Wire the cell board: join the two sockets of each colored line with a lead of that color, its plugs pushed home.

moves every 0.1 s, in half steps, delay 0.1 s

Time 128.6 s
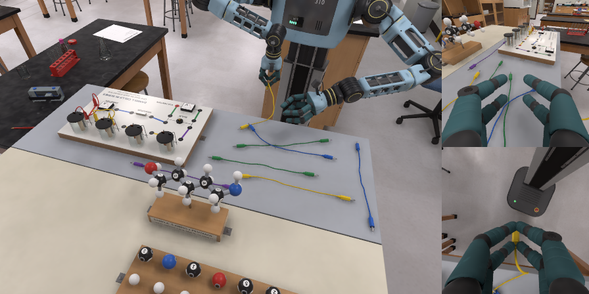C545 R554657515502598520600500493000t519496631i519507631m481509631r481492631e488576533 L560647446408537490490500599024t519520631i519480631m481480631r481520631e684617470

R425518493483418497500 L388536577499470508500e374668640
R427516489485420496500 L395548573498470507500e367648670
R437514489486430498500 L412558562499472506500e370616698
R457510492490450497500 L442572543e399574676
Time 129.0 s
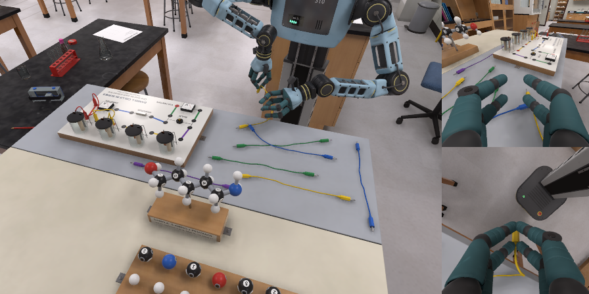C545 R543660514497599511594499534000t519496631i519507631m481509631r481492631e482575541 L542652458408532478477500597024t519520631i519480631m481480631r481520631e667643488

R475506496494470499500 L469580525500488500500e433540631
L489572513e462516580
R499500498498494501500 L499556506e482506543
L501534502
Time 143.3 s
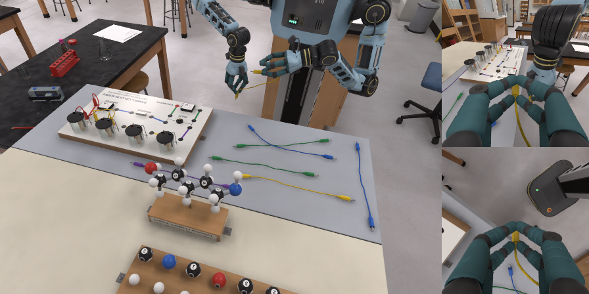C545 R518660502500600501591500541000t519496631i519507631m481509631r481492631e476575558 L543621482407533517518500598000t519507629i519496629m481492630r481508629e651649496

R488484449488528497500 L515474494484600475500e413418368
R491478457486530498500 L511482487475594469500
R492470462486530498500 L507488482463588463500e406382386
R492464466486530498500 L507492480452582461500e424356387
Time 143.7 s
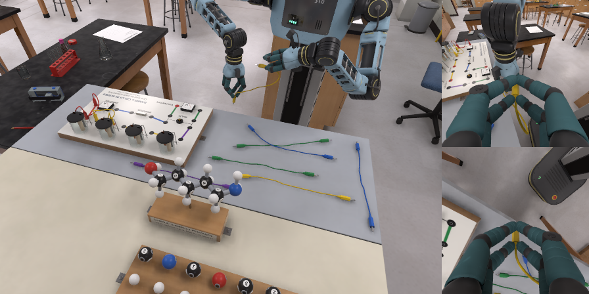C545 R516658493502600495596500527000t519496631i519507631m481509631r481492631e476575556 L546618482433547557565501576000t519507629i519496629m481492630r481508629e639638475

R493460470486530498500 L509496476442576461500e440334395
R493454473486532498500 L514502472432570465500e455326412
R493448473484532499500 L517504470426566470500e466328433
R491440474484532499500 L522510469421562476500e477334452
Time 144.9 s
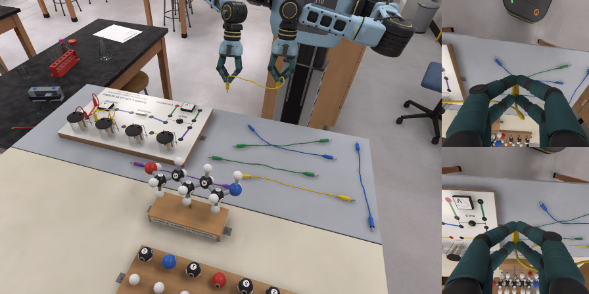C545 R510631478493596472597500476000t519496631i519507631m481509631r481492631e477566560 L555625467495598482598501479000t519507629i519496629m481492630r481508629e629580450

L506504495485510503500
hold
hold
hold
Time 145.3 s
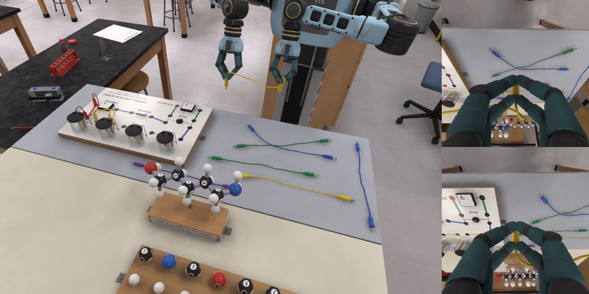C545 R509628477491595471596500471000t519496631i519507631m481509631r481492631e477565559 L556626465491595470596500471000t519507629i519496629m481492630r481508629e631578450

hold
hold
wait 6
B501499500
B504495500
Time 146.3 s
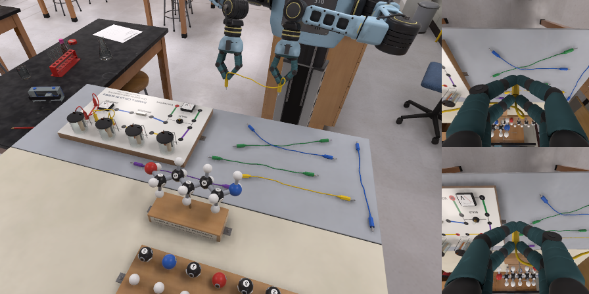C545 R509628477491595470596500471000t519496631i519507631m481509631r481492631e477565560 L556626465491595470596500471000t519507629i519496629m481492630r481508629e631578450

B509488500
B516480500
B522472500
R491502502 B527466500
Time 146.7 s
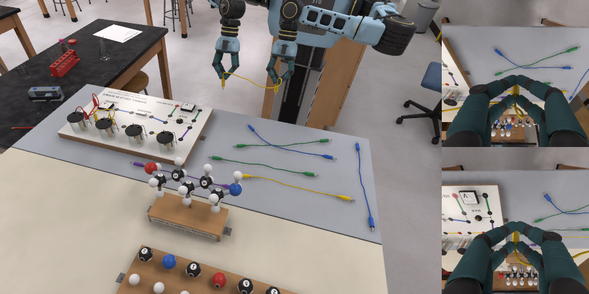C545 R505628476491595470596500471000t519496631i519507631m481509631r481492631e472565558 L552625464490595470596501471000t519507629i519496629m481492630r481508629e625579449

B531460500
B535455500
B539451500
B541448500
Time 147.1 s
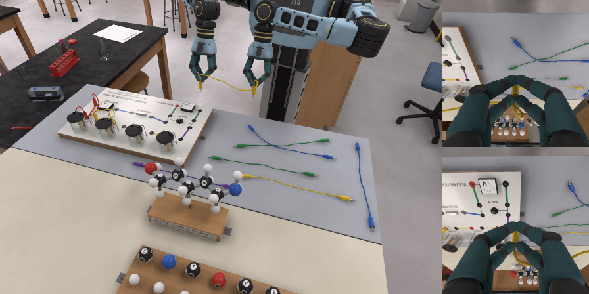C545 R483628472491595471596500471000t519496631i519507631m481509631r481492631e451565555 L530626460491595470596500471000t519507629i519496629m481492630r481508629e604579445

B542446499
B543446499
B543446500
B542447500
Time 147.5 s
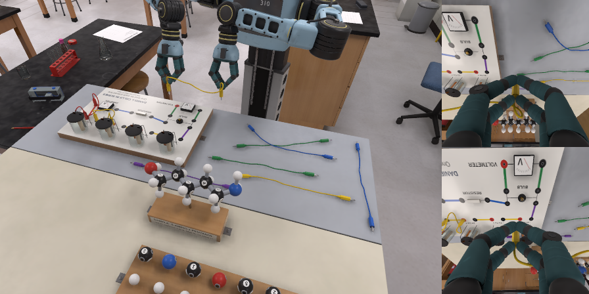C545 R453628468491595470596500470000t519496631i519507631m481509631r481492631e422565551 L501626456491595470596500471000t519507629i519496629m481492630r481508629e575579441

B540450500
B537454500
L506498501 B533458500
B528463500
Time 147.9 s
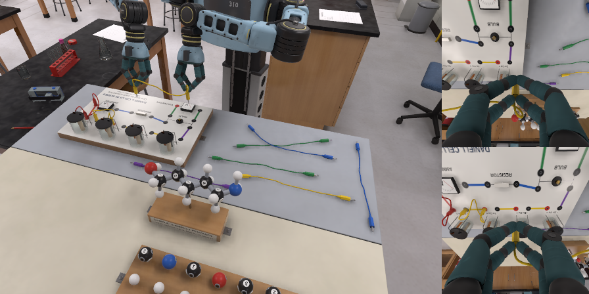C545 R425628463491595470596499471000t519496631i519507631m481509631r481492631e394565546 L473626451491595470596500471000t519507629i519496629m481492630r481508629e548578436

B523470500
B518477500
B513484499
B507492500
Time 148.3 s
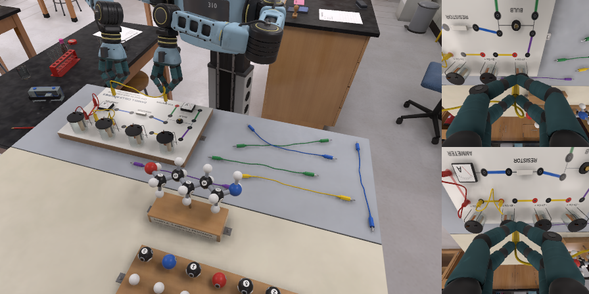C545 R409628461491595470596499471000t519496631i519507631m481509631r481492631e378565543 L456626449491595470596500471000t519507629i519496629m481492630r481508629e531578433

hold
hold
hold
hold
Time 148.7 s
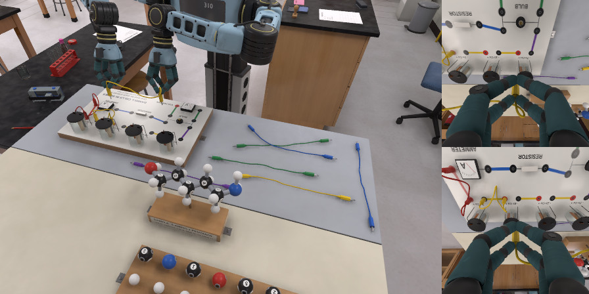C545 R407628460491595470596500471000t519496631i519507631m481509631r481492631e375565543 L454625448491595470596500471000t519507629i519496629m481492630r481508629e529578433

hold
hold
hold
hold
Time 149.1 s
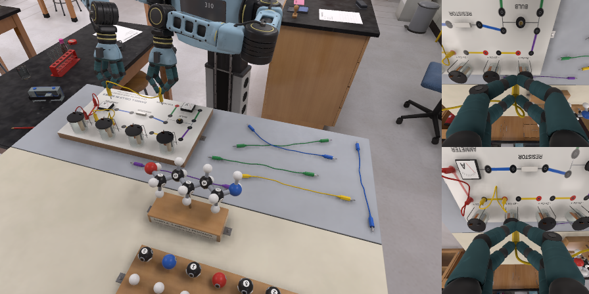C545 R406628460491595471596500470000t519496631i519507631m481509631r481492631e375565543 L454626448491595470596500471000t519507629i519496629m481492630r481508629e528578433

R504498502
hold
hold
hold
hold
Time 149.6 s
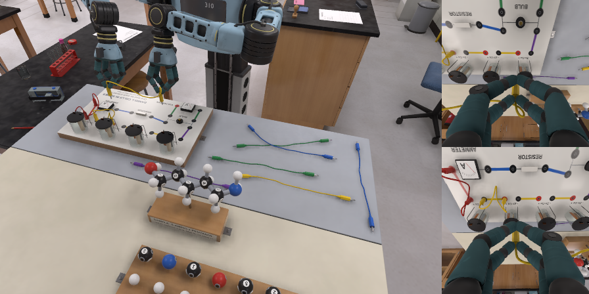C545 R406628460491595470596500471000t519496631i519507631m481509631r481492631e375565543 L454625448491595470596500471000t519507629i519496629m481492630r481508629e528578433

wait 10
R504518502 L496512505
R510540503 L490522510
R514578505 L486534515
R518608507 L486536515
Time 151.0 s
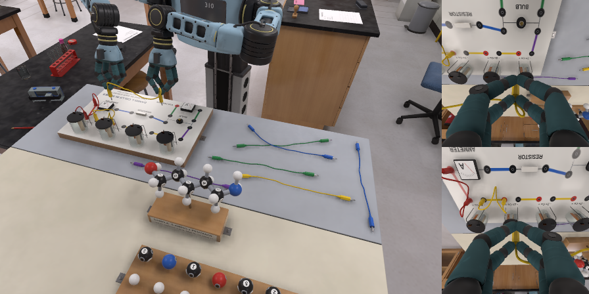C545 R407630460491595470596500470000t519496631i519507631m481509631r481492631e375566542 L453627449491595470596500471000t519507629i519496629m481492630r481508629e527579433

R518622507e499540468 L490526510
R518618507e502540466 L495514506
R512594506e503530473
R508566504
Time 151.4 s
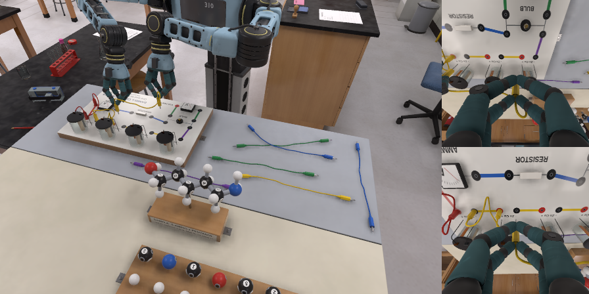C545 R409648460491595471596500470000t519496631i519507631m481509631r481492631e375572538 L451632450491595470596500471000t519507629i519496629m481492630r481508629e525581433

R505536504
hold
hold
hold
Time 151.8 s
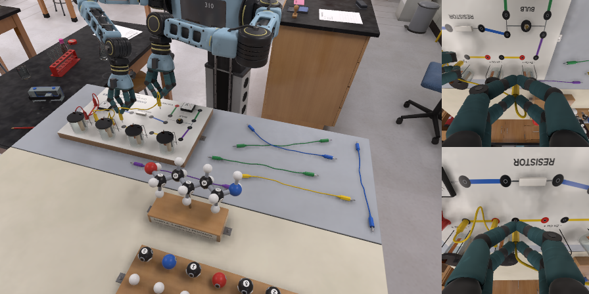C545 R410657461491595470596500471000t519496631i519507631m481509631r481492631e375575536 L451632450491595470596500471000t519507629i519496629m481492630r481508629e525581433

hold
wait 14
R502510499503500500500
R500518497
R500522497
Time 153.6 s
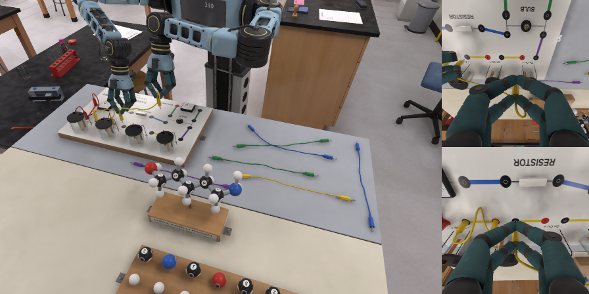C545 R410657461491595471596500471000t519496631i519507631m481509631r481492631e375575536 L451632450491595470596500471000t519507629i519496629m481492630r481508629e525581433

R502518499502500499500
R503516500
R502516503
R502516503
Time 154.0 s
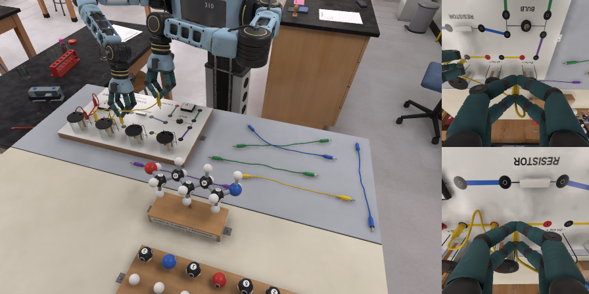C545 R409660460491596472596500470000t519496631i519507631m481509631r481492631e375577534 L451632450491595470596500471000t519507629i519496629m481492630r481508629e525581433

R501518502
R503520500
R503524500
R501524502
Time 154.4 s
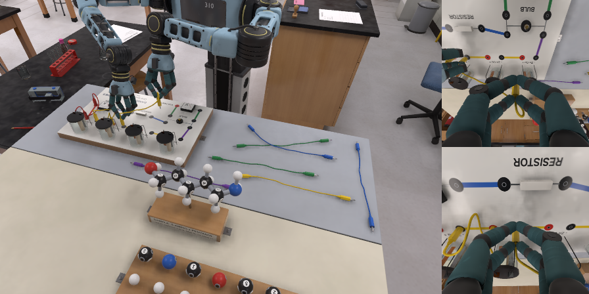C545 R410663461492596472596500471000t519496631i519507631m481509631r481492631e375578533 L451632450491595470596500471000t519507629i519496629m481492630r481508629e525581433

R501524502
R501524502
R500522500
hold
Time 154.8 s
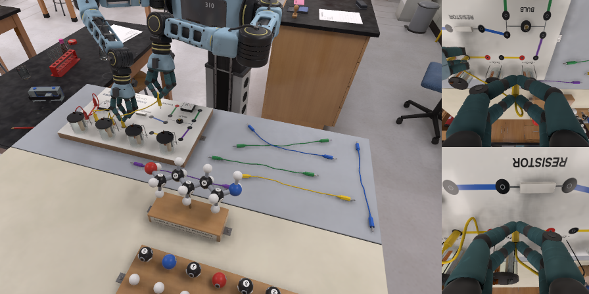C545 R410666460491595471596500470000t519496631i519507631m481509631r481492631e375579533 L451632451491595470596500471000t519507629i519496629m481492630r481508629e525581433

hold
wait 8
R501514502
R501508502t500507496i500486493m500486493r500515493
R501504502t500496499i500499498m500498498r500502498
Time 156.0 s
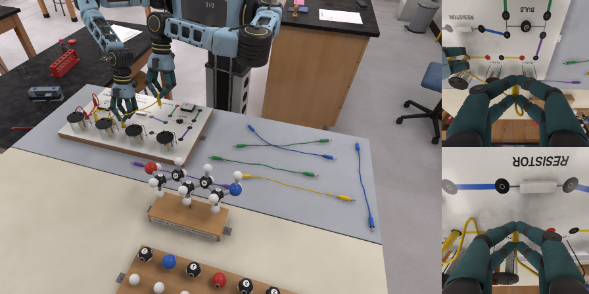C545 R410666460491595470596500471000t519496631i519507631m481508631r481492631e375580533 L451632451491595470596500471000t519507629i519496629m481492630r481508629e525581433

R501498502t500487500i500509500m500508500r500492500
R501496502t500487500i500511500m500510500r500490500
R501494502i500510501m500510501r500489501
R502488506r500493501
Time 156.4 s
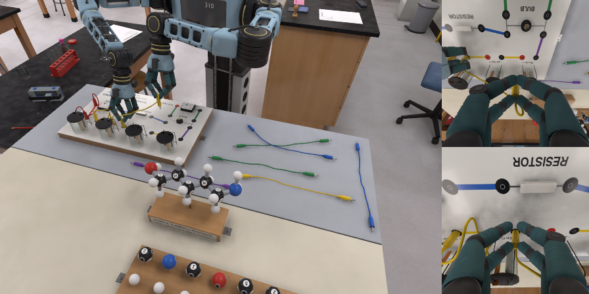C545 R410666460492596472596500470010t519486631i519512630m481513630r481487630e375579533 L451632450491595470596500471000t519507629i519496629m481492630r481508629e525581433

R506482511m500502500r500498500
R508464521 L501500502
R511446532m500499500r500501500 L495504504
R502422540e492466546 L478516507
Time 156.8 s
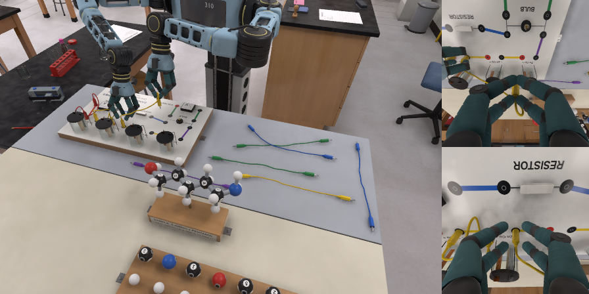C545 R410663462492596472596500470019t519482631i519517631m481519631r481481631e375578534 L451632450491595470596500471000t519507629i519496629m481492630r481508629e525581433

R486406542 L458530511
R453398537500500503500 L433548517
R421396528 L412562522500502500500
R397400519498500501500 L403572524
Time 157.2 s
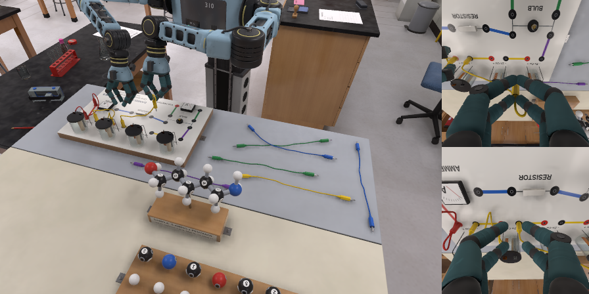C545 R408650468491595471596500470019t519482631i519517631m481518631r481482631e373573544 L445636451491595470596500471000t519507629i519496629m481492630r481508629e519583435

R391408511 L405576523
R409428508498500501500 L427578519
R436448505 L451574514
R465470503 L476562508
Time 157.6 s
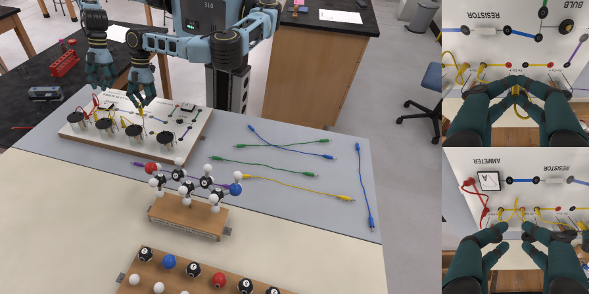C545 R392635470491595471596500471019t519482631i519517631m481518631r481482631e372572558 L430648455492595471596499470000t519507629i519496629m481492630r481508629e506588442

L492548503
L498528501
hold
hold
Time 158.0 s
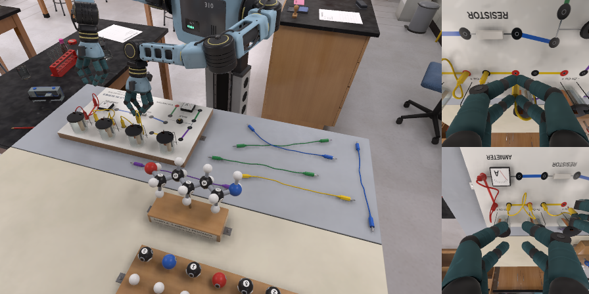C545 R387632470491595471596500471019t519482631i519517631m481518631r481482631e372572560 L427656456491595470595499470000t519507629i519496629m481492630r481508629e503592445

hold
L503500500
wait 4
L506498501
hold
